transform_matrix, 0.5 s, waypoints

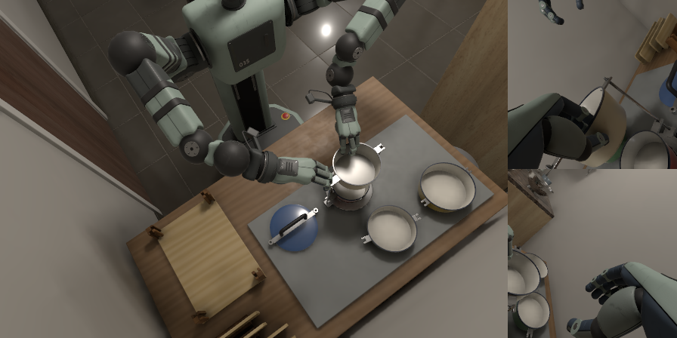R 586 -88 346, 23 33 -91, 53 75 41, 40, tips 13 13 104, 17 66 105, 3 66 105, -10 66 103. L 507 67 193, 38 -15 -91, -85 34 -41, 2, tips 14 -34 104, 19 -44 106, -1 -52 107, -11 -41 103. Base. Camera 802 -250 1031, -41 8 -91, 48 87 -14
right matrix: -0.817 0.528 0.233 0.586 0.577 0.746 0.332 -0.088 0.001 0.406 -0.914 0.346; gripper: 0.040; thumb: 0.013 0.013 0.104; index: 0.017 0.066 0.105; middle: 0.003 0.066 0.105; ring: -0.010 0.066 0.103
left matrix: -0.370 -0.847 0.382 0.507 -0.929 0.339 -0.150 0.067 -0.002 -0.410 -0.912 0.193; gripper: 0.002; thumb: 0.014 -0.034 0.104; index: 0.019 -0.044 0.106; middle: -0.001 -0.052 0.107; ring: -0.011 -0.041 0.103
base: 0.000 0.000 0.000

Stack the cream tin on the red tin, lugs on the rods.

right matrix: -0.817 0.528 0.233 0.586 0.577 0.746 0.332 -0.088 0.001 0.406 -0.914 0.345; thumb: 0.013 0.014 0.104; index: 0.017 0.065 0.105
left matrix: -0.362 -0.851 0.381 0.506 -0.932 0.330 -0.150 0.066 0.002 -0.410 -0.912 0.124; gripper: 0.000; thumb: 0.014 -0.058 0.091; index: 0.016 -0.027 0.097; ring: -0.010 -0.035 0.100
